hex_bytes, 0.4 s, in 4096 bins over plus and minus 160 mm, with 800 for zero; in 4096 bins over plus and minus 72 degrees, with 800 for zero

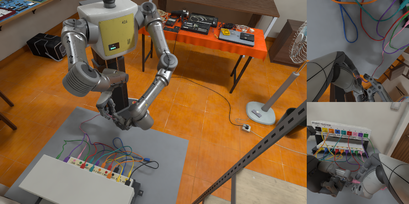R -213 813 582, 30 90 -32, -63 -7 -77, 8, tips 16 33 134, 17 67 135, 7 47 80, -11 44 71. L -198 817 575, -83 0 56, 6 -99 8, 0, tips 18 -41 122, 19 -61 123, 7 -48 68, -11 -47 60. Base. Camera 923, 3 76 65, 100 -4 0

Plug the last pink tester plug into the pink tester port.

8087FE8048057FA80AFFF7FA8287FF8077AB8078008008008008008007FE7FF7FB800800800FFE800800800800800800800800800800800800800800800
